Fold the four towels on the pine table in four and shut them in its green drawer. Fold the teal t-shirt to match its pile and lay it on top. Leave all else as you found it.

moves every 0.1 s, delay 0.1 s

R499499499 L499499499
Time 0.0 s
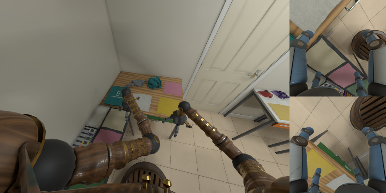C549 R568712348500600500402500519195t500390679i609500679m500609679r391500679e625648261 L460712382500600500598500481195t500610679i610500679m500390679r390500679e505648288 E511549

Li503500499r497500499
Li513500495r487500495
Li523500489r477500489
Li529500483r471500483
Li523500484r477500484
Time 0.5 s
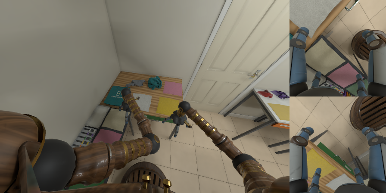C549 R568712348500600500402500519195t500390679i609500679m500609679r391500679e625648261 L460712382500600500598500481195t500610679i631500669m500390679r369500669e505648288 E511549

hold
Li507500494r493500494
hold
hold
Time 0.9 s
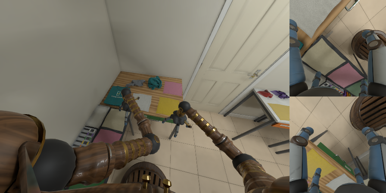C549 R568712348500600500402500519195t500390679i609500679m500609679r391500679e625648261 L460712382500600500598500481195t500610679i646500657m500390679r354500657e505648288 E511549

Ri503500499r497500499
Ri513500494r487500494
Ri523500489r477500489
Ri526500486r474500486
Ri522500486r478500486
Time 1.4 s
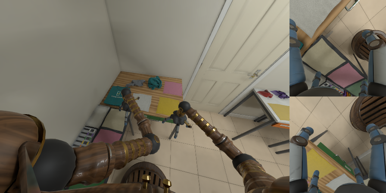C549 R568712348500600500402500519195t500390679i630500669m500609679r370500669e625648261 L460712382500600500598500481195t500610679i646500657m500390679r354500657e505648288 E511549

Ri515500488r485500488
Ri509500492r491500492
hold
hold
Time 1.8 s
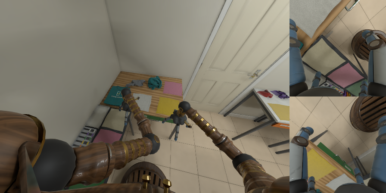C549 R568712348500600500402500519195t500390679i645500658m500609679r355500658e625648261 L460712382500600500598500481195t500610679i646500657m500390679r354500657e505648288 E511549

hold
L499500500
L499500501501501499500
L500500502501503499500
L500500503502504499500e495503501
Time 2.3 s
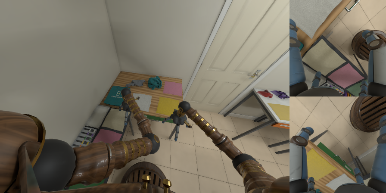C549 R568712348500600500402500519195t500390679i646500657m500609679r354500657e625648261 L460712383501600501598500479195t500610679i646500657m500390679r354500657e505649288 E511549

L501499505502504499500
L502499506502504499500e493505501
L503500507503506498500e492506501
L503500507504507497500e492506500
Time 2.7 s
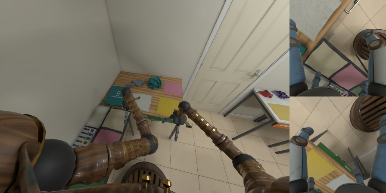C549 R568712348500600500402500519195t500390679i646500657m500609679r354500657e625648261 L462712386502600504596499472195t500610679i646500657m500390679r354500657e502651288 E511549

L504500508504508497500e491506500
L505500508504509498500e490507500
L506500508504509498500e489508500
L507500509505510497500e488508500
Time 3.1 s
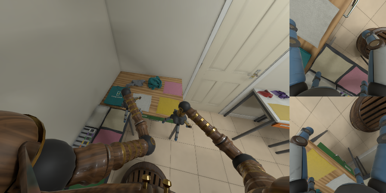C549 R568712348500600500402500519195t500390679i646500657m500609679r354500657e626648261 L464712390506599509591498459195t500610679i646500657m500390679r354500657e497654287 E511549

L508501509505512496500e486508500
L509501508505513496500e485509499
L510501507505513496500e484510498
L511502506505514496500e484510498
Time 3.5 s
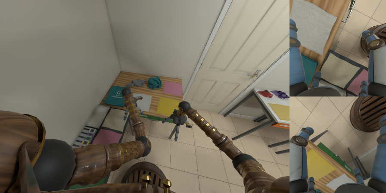C549 R568712348500600500402500519195t500390679i646500657m500609679r354500657e626648261 L469713394513598514582497442195t500610679i646500657m500390679r354500657e491658286 E511549

L512502505506515496500e483510498
L514502504506516495500e481510497
L514502502505516495500e480510497
L515503500505517495500e479510497
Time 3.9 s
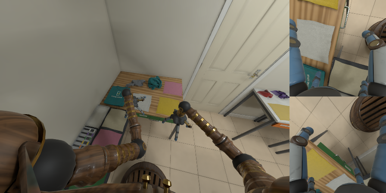C549 R568712348500600500402500519195t500390679i646500657m500609679r354500657e626648261 L476714396522596517565498424195t500610679i646500657m500390679r354500657e483663284 E511549

L516503499505517494500e477510497
L515502497505516494500e476510497
L514500495504515494500e477509498
L511498494503512494500e478507499
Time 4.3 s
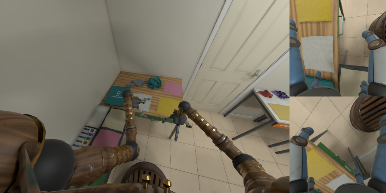C549 R568712348500600500402500519195t500390679i646500657m500609679r354500657e626648261 L484715395533593516544499410195t500610679i646500657m500390679r354500657e473668282 E511549

L508496495502509495500e480506500
L505495495501506496500e482504502
L502494496500503496500e485503503
L500493497499501497500e486502504
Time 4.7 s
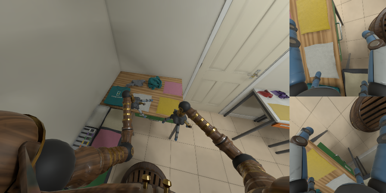C549 R568712348500600500402500519195t500390679i646500657m500609679r354500657e626648261 L487713393540591513535498406195t500610679i646500657m500390679r354500657e464670282 E511549

L499493497499501498500e487502505
L499494496499500498500e488501504
L499494495498500497500e489501503
L499495493497500498500e489501503
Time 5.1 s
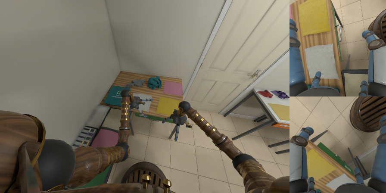C549 R568712348500600500402500519195t500390679i646500657m500609679r354500657e626648261 L488710392542590511535495406195t500610679i646500657m500390679r354500657e458671282 E511549

L499497491497499498500e489501502
L501497490497499498500e489501501
L502496490497500498500e489501501
L503496489496500498500e490501502
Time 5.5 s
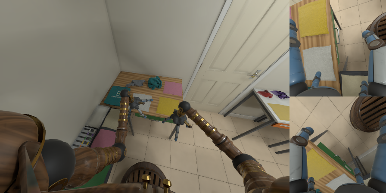C549 R568712348500600500402500519195t500390679i646500657m500609679r354500657e626648261 L488709388544590507536490407195t500610679i646500657m500390679r354500657e453672282 E511549

L505495489496500497500e491501502
L508492492497499497500e492500503
L511487495498499497500e494499505
L514481498498499496500e495498509
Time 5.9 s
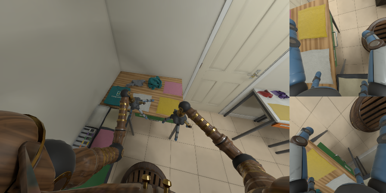C549 R568712348500600500402500519195t500390679i646500657m500609679r354500657e626648261 L492705385547588504536485408195t500610679i646500657m500390679r354500657e449673282 E511549

L516475501499499496500e495497513
L518469506500498496500e496495517
L520462510501498495500e496493520
L520458511501498495500e495492523
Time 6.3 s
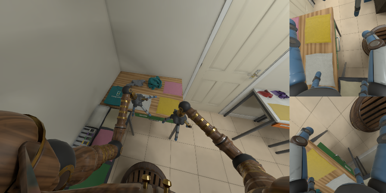C549 R568712348500600500402500519195t500390679i646500657m500609679r354500657e626648261 L501692387552585505538482409195t500610679i646500657m500390679r354500657e447671288 E511549

L519456511502497495500e493491525
L517456509502497496500e491491525
L514457507502498496500e489490525
L512460504501499497500e487489524
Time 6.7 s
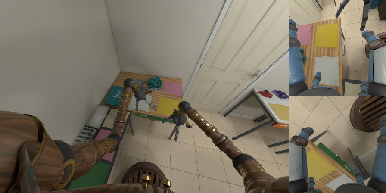C549 R568712348500600500402500519195t500390679i646500657m500609679r354500657e626648261 L509673392556582510541482411195t500610679i646500657m500390679r354500657e443667298 E511549

L510464501500498498500e485488523
L508469498e482489521
L505473495499499499500e481489520
L503477493499499500500e479489519
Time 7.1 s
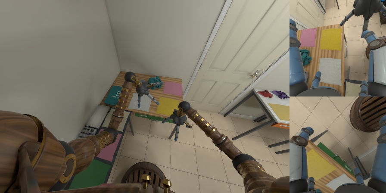C549 R568712348500600500402500519195t500390679i646500657m500609679r354500657e626648261 L513659391557582511543482412195t500610679i646500657m500390679r354500657e436662307 E511549

L501481490498499500500e478488517
L499486488497499501500e477488516
L497490487497499502500e476488515
L495494485496498503500e475487513
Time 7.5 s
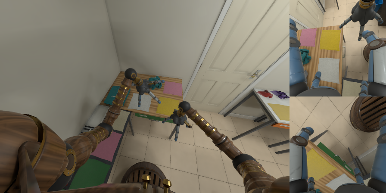C549 R568712348500600500402500519195t500390679i646500657m500609679r354500657e626648261 L513653387554584510546480414195t500610679i646500657m500390679r354500657e426658313 E511549

L493498483495498504500e474487512
L491502483495499504500e473486511
L489504483495500505500e473485510
L487505483496501506500e473483511
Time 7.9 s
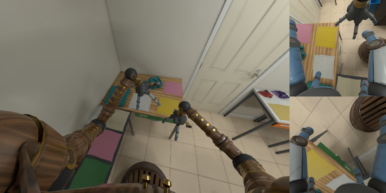C549 R568712348500600500402500519195t500390679i646500657m500609679r354500657e626648261 L509654380548588506550478416195t500610679i646500657m500390679r354500657e414653317 E511549

L486507484497502507500e472482511
L485508487498504507500e472480512
L484508491500506507500e473477513
L484507494501507507500e476477513
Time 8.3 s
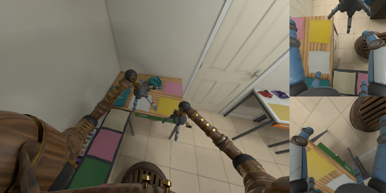C549 R568712348500600500402500519195t500390679i646500657m500609679r354500657e626648261 L503658374538592502548482414195t500610679i646500657m500390679r354500657e402645321 E511549

L484506495501508507500e479477513
L485506497502508507500e481477512
L485506498502508507500e483478511
L485505499502508506500e484479511
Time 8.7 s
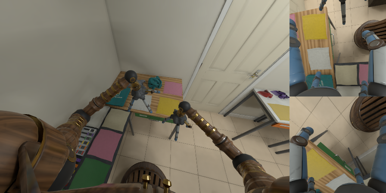C549 R568712348500600500402500519195t500390679i646500657m500609679r354500657e626648261 L496661373528596501539490408195t500610679i646500657m500390679r354500657e393636325 E511549

L484505499502508506500e485479510
L484505499501508506500e486479509
L484505500501507506500e488480508
L484505500501506505500e488481507
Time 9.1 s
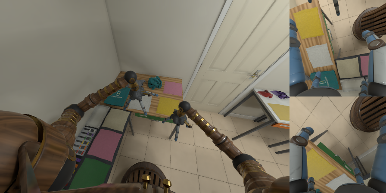C549 R568712348500600500402500519195t500390679i646500657m500609679r354500657e626648261 L489664373520598501528495404195t500610679i646500657m500390679r354500657e386627328 E511549

L485504500501506505500e489481506
L485504500501506505500e491482506
L485504499501506505500e491483505
L485504499500505505500e491485505
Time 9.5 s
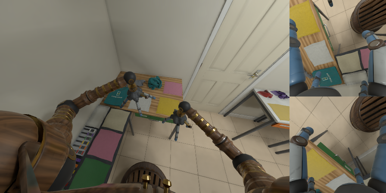C549 R568712348500600500402500519195t500390679i646500657m500609679r354500657e626648261 L482666373512599501520499402195t500610679i646500657m500390679r354500657e381619330 E511549

L485503500500504504500e493486504
L486504499500504504500e493487503
L487503499500504504500e494486504
L489503499500503503500e495487504
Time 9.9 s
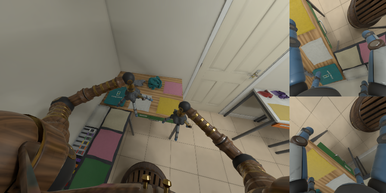C549 R568712348500600500402500519195t500390679i646500657m500609679r354500657e626648261 L476668373506600501513500401195t500610679i646500657m500390679r354500657e377613331 E511549

L490502499500503503500e496490503
L490501499500503503500e497492502
L491501499500502502500e497492502
L493501499500501502500e498493502
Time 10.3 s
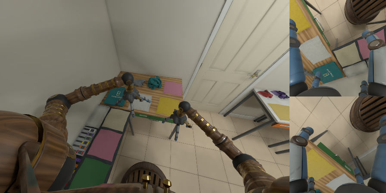C549 R568712348500600500402500519195t500390679i646500657m500609679r354500657e626648261 L471669374502600501509500400195t500610679i646500657m500390679r354500657e374609331 E511549

L494501498499501502500e498494502
L495500498
L496500499500501501500
hold
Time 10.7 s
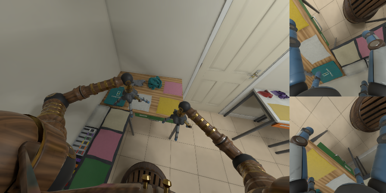C549 R568712348500600500402500519195t500390679i646500657m500609679r354500657e626648261 L469670374500600500508500400195t500610679i646500657m500390679r354500657e373607331 E511549

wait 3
L500499498
L500499497
hold
hold
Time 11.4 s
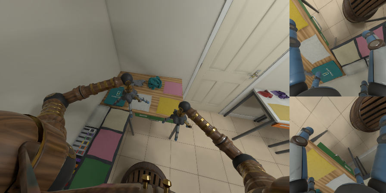C549 R568712348500600500402500519195t500390679i646500657m500609679r354500657e626648261 L469670373500600500507500400195t500610679i646500657m500390679r354500657e373607331 E511549

R502496499500503500500t500501500m500499500 Lt500499500m500501500
R503491499500507500500t500507500m500494500 Lt500493500m500507500
R505487500500511500500t500512500m500488500 Lt500488500m500512500
R507484500500514500500t500511500m500489500 Lt500489500m500512500
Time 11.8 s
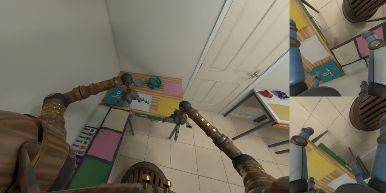C549 R569710348500600500403500526191t500395679i646500657m500605679r354500657e626649260 L469670373500600500508500400191t500605679i646500657m500395679r354500657e373607331 E511549

R508482500500515500500t500509500m500489500 Lt500491500m500511500
R507482500500516500500t500506500m500489500e504496504 Lt500494500m500511500
R507482500500516500500t500505500m500489500e511488508 Lt500495500m500511500
R508482501500515500500t500505500m500489500e514484509 Lt500495500m500511500
